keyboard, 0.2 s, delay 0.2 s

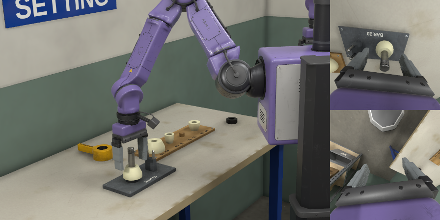R 496 414 1762, 0 100 0, -100 0 -3, 94. L -125 620 1477, 0 100 0, -68 0 -74, 88. Base. Camera 697, -1 30 95, 100 4 0

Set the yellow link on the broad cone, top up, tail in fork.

L> a14 r14 w27 q2
